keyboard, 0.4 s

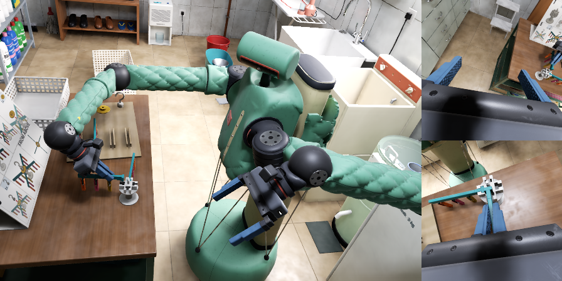R -228 821 792, 64 77 5, 7 0 -100, 7. L 112 578 467, -75 62 -22, -29 -2 96, 110. Base. Camera 1770, 8 62 78, 99 -13 0

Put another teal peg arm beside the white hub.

R> d1 f8 w1 x7
